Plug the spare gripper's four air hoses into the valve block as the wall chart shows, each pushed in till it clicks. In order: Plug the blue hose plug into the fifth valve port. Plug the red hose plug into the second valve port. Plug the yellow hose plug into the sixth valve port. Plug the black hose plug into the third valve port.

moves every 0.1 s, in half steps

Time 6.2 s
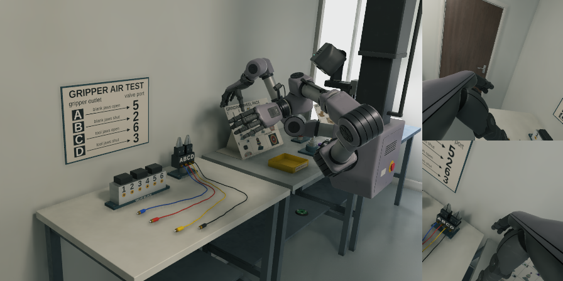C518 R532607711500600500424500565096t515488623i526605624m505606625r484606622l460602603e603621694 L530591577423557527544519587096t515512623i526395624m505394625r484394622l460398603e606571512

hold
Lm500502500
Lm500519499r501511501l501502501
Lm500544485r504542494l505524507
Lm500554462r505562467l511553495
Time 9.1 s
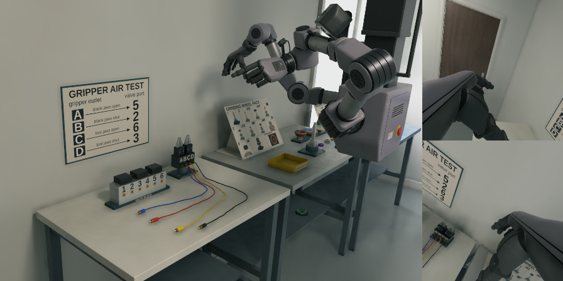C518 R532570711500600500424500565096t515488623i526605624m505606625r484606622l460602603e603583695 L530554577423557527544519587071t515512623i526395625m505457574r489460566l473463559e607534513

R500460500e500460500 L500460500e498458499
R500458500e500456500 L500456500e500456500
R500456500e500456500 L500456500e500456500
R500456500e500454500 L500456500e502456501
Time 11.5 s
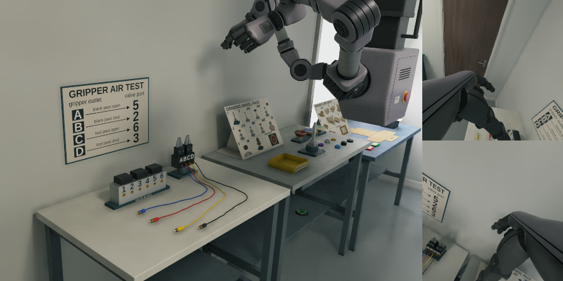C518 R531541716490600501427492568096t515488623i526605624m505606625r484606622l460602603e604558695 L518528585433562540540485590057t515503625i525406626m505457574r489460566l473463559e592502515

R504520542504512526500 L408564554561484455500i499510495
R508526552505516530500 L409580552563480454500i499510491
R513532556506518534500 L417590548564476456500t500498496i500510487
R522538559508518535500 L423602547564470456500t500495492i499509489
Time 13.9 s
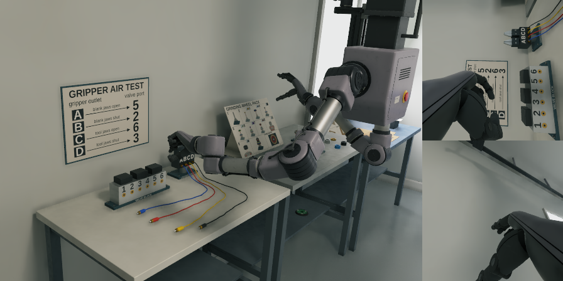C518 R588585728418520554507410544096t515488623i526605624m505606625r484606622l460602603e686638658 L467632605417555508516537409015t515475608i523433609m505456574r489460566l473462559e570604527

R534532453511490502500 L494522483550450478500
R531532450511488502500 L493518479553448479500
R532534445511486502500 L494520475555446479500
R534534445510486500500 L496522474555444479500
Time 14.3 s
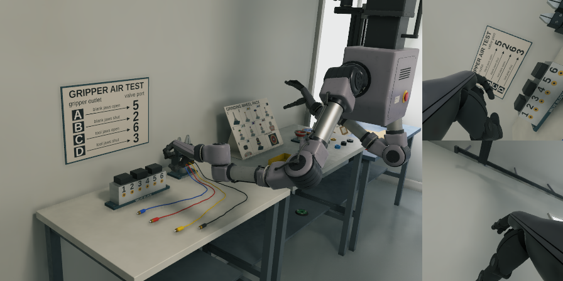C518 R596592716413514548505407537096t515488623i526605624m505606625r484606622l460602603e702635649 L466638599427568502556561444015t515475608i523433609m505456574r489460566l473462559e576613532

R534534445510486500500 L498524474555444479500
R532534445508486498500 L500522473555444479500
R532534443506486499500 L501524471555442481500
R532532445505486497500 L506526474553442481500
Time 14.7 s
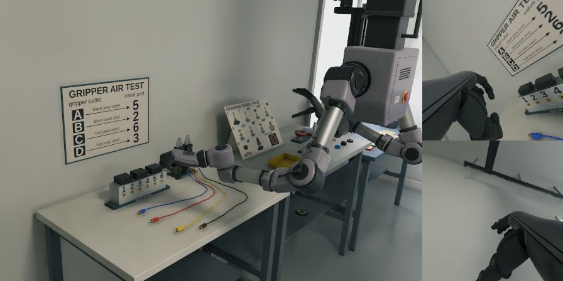C518 R603599703409512540501405531096t515488623i526605624m505606625r484606622l460602603e716629640 L467645592438578503578562500015t515475608i523433609m505456574r489460566l473462559e581622541

R534532445505484497500 L509528475553440481500
R534530443503484497500 L511530479553438481500
R534530445503486497500 L514530482551438482500
R534530445503486497500 L516530482549438482500
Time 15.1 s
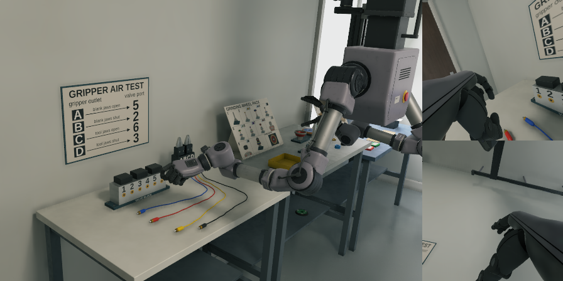C518 R611605690406513530495404528096t515488623i526605624m505606625r484606622l460602603e728620634 L471653587447584510572539557015t515475608i523433609m505456574r489460566l473462559e583627551

R536528444503484497500 L520532487545436481500
R537526446501484496500 L523532493544434479500
R535524449501486496500 L526528496543432480500
R532522453500488498500 L526524498538430479500
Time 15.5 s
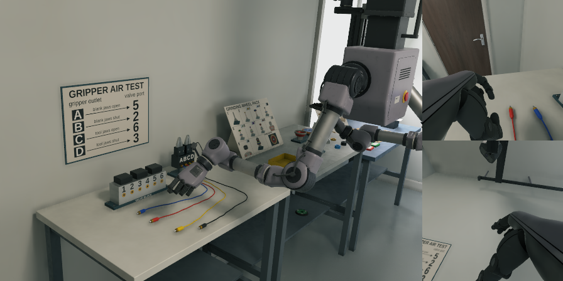C518 R619610677403515520490404525096t515488623i526605624m505606625r484606622l460602603e738610630 L477661585454587514536504593015t515475608i523433609m505456574r489460566l473462559e581630561

R529518458500488498500 L527522502533430476500
R523514468500490498500 L526514506527434475500
R518512473500492498500 L522506505522442479500
R515510478500494498500 L515500505514454482500
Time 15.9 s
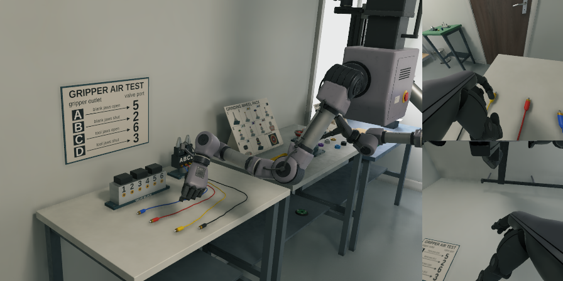C518 R624613670402516514487404525096t515488623i526605624m505606625r484606622l460602603e743604628 L484666586462592512489483598015t515475608i523433609m505456574r489460566l473462559e573629570

R513506485500496498500 L509496502507470486500
R506502492 L505496503504482491500
R501500498
hold
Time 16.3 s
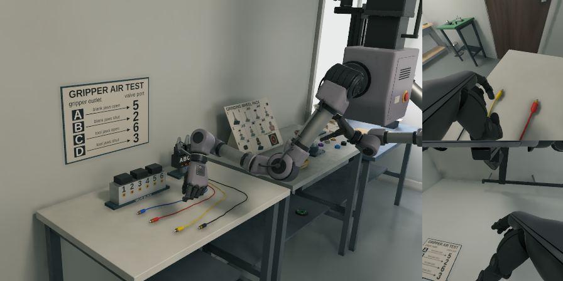C518 R626614669402517513486404525096t515488623i526605624m505606625r484606622l460602603e744602627 L485665586466594510477481596015t515475608i523433609m505456574r489460566l473462559e570627573

L498498500
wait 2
B501499501
B505497504
B512493509
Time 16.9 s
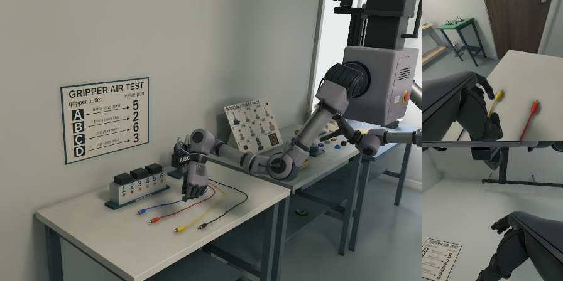C518 R625614669402517512486404525096t515488623i526605624m505606625r484606622l460602603e744602629 L485665586466594510477482596015t515475608i523433609m505456574r489460566l473462559e569627574

B520488515
B529484520
B535480525
B542477530
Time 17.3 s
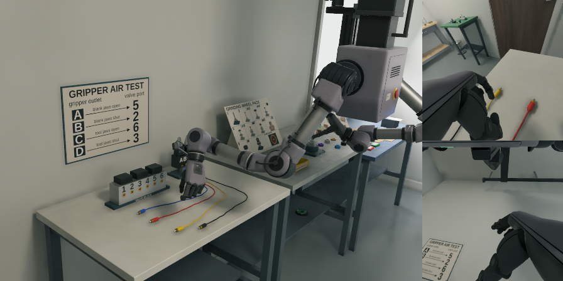C518 R618614680402517507485404524096t515488623i526605624m505606625r484606622l460602603e738602646 L482665588466594508472481594015t515475608i523433609m505456574r489460566l473462559e567627581

B547474535
B553471538
B556469540
B559468543
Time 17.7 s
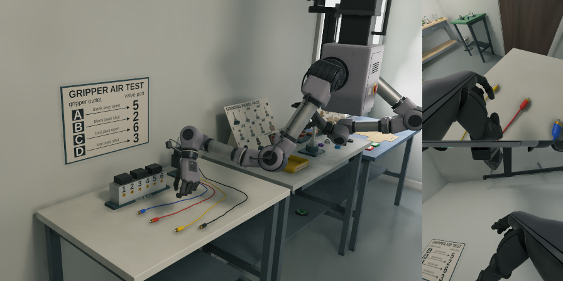C518 R601614699402517495482404522096t515488623i526605624m505606625r484606622l460602603e725602679 L477665593465594504461481590015t515475608i523433609m505456574r489460566l473462559e563627595

B560468544
B561467544
B561467544
B559468543
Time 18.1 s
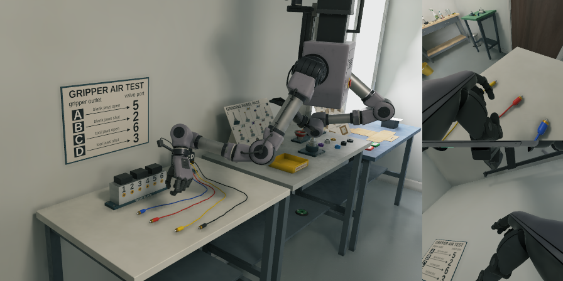C518 R579614719403517482480404520096t515488623i526605624m505606625r484606622l460602603e705602715 L470665597464593500450481584015t515475608i523433609m505456574r489460566l473462559e555627611

B556470541
B552472537
B549473535
B543476531
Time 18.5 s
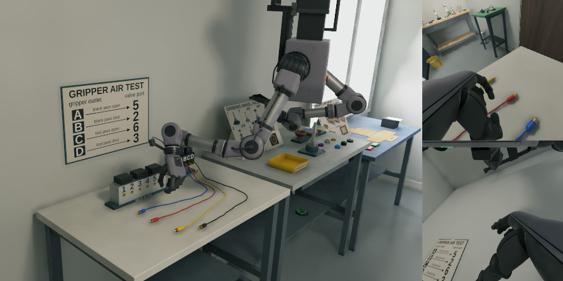C518 R558614733406517471477404517096t515488623i526605624m505606625r484606622l460602603e683602745 L464665600465593495440481578015t515475608i523433609m505456574r489460566l473462559e546627623

B537480527
B530483522
B521487516
B514492511
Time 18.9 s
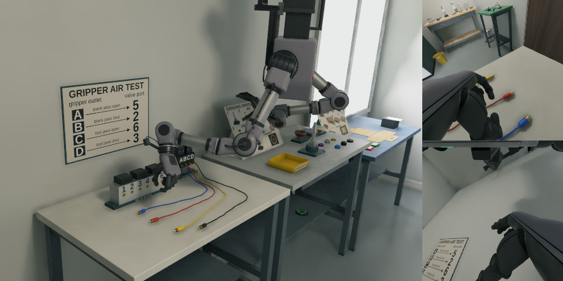C518 R545614741408517465476404516096t515488623i526605624m505606625r484606622l460602603e669602761 L460665601465593493435481573015t515475608i523433609m505456574r489460566l473462559e541627630

B506497505
hold
hold
hold
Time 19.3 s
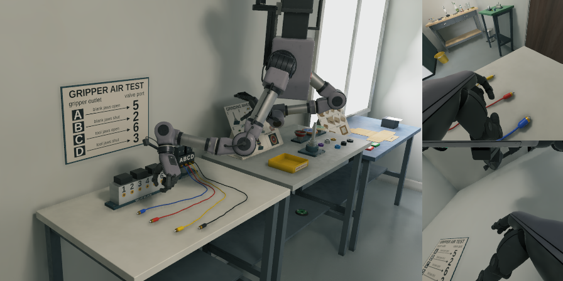C518 R543614741408517464476404515096t515488623i526605624m505606625r484606622l460602603e667602763 L460665601465594492434481573015t515475608i523433609m505456574r489460566l473462559e540627631

hold
hold
hold
L492510500500496500500
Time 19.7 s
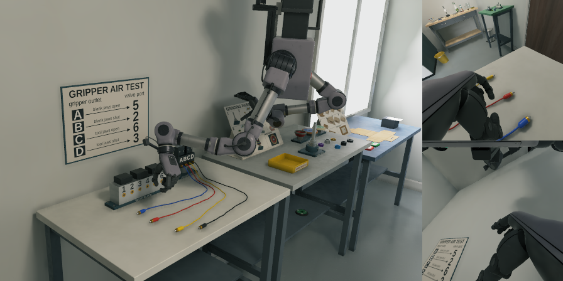C518 R543614741408517464476404515096t515488623i526605624m505606625r484606622l460602603e667602763 L460665601465594492434481573015t515475608i523433609m505456574r489460566l473462559e540627631

L480522501500492500500
L466538504500486502500
L456552506499482502500
L458558512500484500500
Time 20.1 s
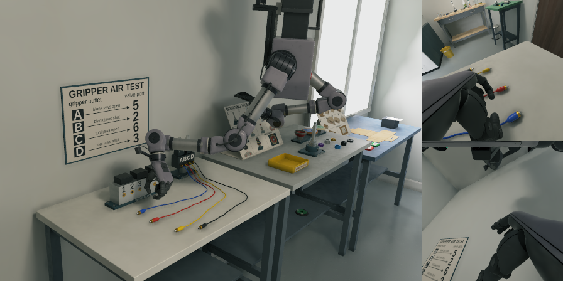C518 R543614741408517464476404516096t515488623i526605624m505606625r484606622l460602603e667602763 L452675601466593489426481565015t515475608i523433609m505456574r489460566l473462559e531625637

L465558516500486500500
L480548513
L492536510498496500500
L497520505
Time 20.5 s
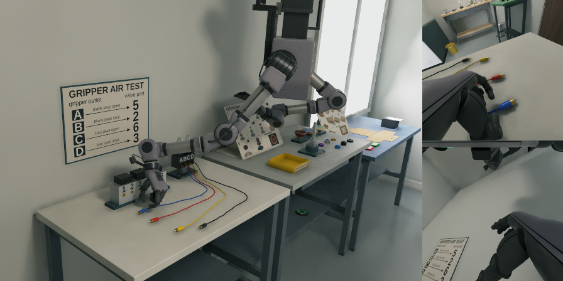C518 R543614741408517464476404516096t515488623i526605624m505606625r484606622l460602603e667602763 L448684604467593487423482561015t515475608i523433609m505456574r489460566l473462559e522620645

L498506500
hold
hold
hold
L497502497
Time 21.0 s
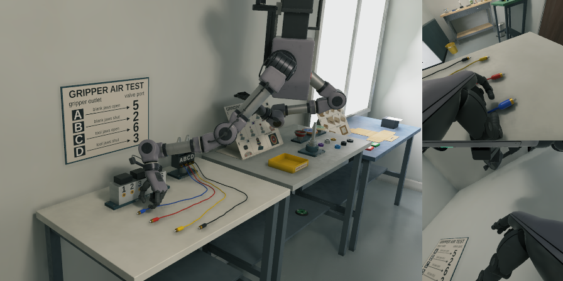C518 R543614741408517464476404515096t515488623i526605624m505606625r484606622l460602603e667602763 L448685604467593486423481561015t515475608i523433609m505456574r489460566l473462559e522620645

L494504493
L494504493
L494504493
L496504493
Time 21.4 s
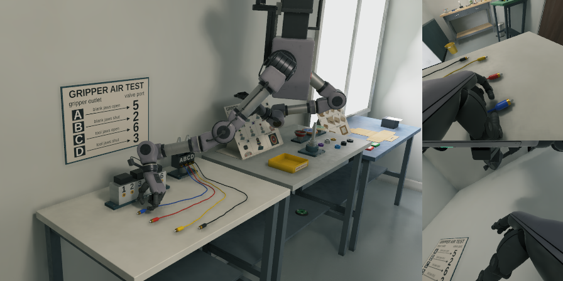C518 R543614741408517464476404515096t515488623i526605624m505606625r484606622l460602603e667602763 L447686602467593486423481561015t515475608i523433609m505456574r489460566l473462559e520618645

L494504493
L494506493
L496508493
L496508493
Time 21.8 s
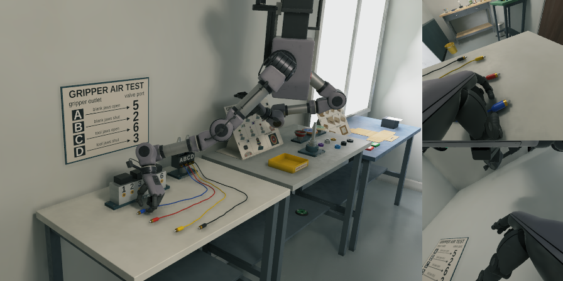C518 R543614741408517464476404515096t515488623i526605624m505606625r484606622l460602603e667602763 L446687601467593486423481561015t515475608i523433609m505456574r489460566l473462559e517617645

L497508495
L497508497
L500510498
L500510498
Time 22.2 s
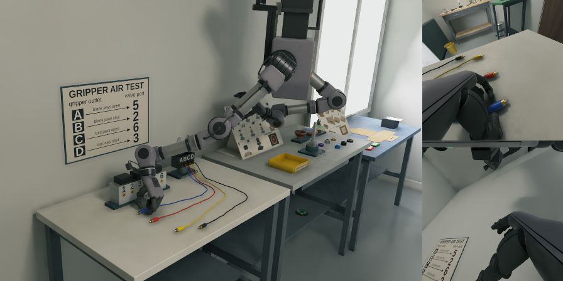C518 R543614741408517464476404515096t515488623i526605624m505606625r484606622l460602603e667602763 L445689600467593486423481561015t515475608i523433609m505456574r489460566l473462559e515615645

L500510500
L500510500
L500500500i500499501
L500498502
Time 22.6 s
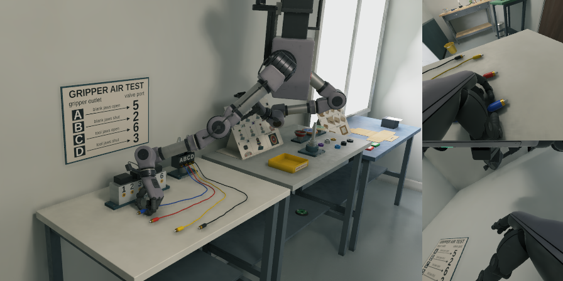C518 R543614741408517464476404515096t515488623i526605624m505606625r484606622l460602603e667602763 L445690600467593486423482561015t515475608i523433609m505456574r489460566l473462559e514614646

hold
hold
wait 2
L500504500
L500506500t500498500i500501500
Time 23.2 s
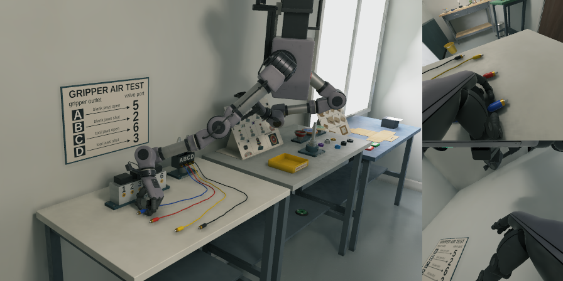C518 R543614741408517464476404516096t515488623i526605624m505606625r484606622l460602603e667602763 L445690600467593486423482561015t515475609i523433609m505456574r489460566l473462559e514614646

Lt500495500i500504501
L500504502502500500500
Li500504501
Lt500498500i500504501
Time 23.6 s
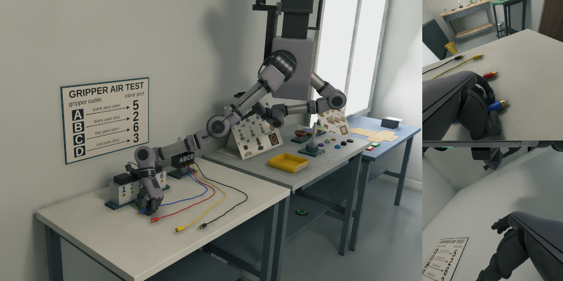C518 R543614741408517464476404516096t515488623i526605624m505606625r484606622l460602603e667602763 L445690600467594486423482561008t516470609i522438609m505456574r489460566l473462559e514613646

Lt500498500i500504501
Lt500497500i500504501
Lt500497500i500505501
Lt500501500i500500501
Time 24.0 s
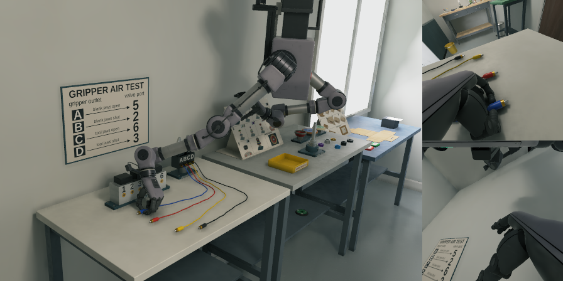C518 R543614741408517464476404516096t515488623i526605624m505606625r484606622l460602603e667602763 L445690600467594487423482561004t515468609i522443610m505456574r489460566l473462559e514613646

Lt501497498i500502498m500500499r500500499
Lt501493496i500505496m500500497r500500497l500500497
Lt501490495i499508495
Lt501493497i500506497m500500497r500500497
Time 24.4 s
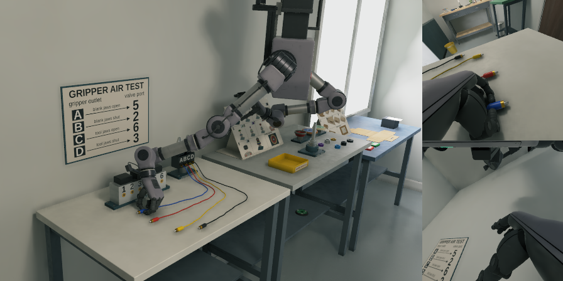C518 R543614741408517464476404516096t515488623i526605624m505606625r484606622l460602603e667602763 L445690600467594487423482561001t515467607i522444608m505456572r489460563l473462557e514613646

Lt501496499i499504499m500500497r500500497l500500498
Lt502497500i500503500m500500497r500500497l500500498
Li500503499m500500497r500500497l500500498
Lt502496499i500504498m500500497r500499497l500499498
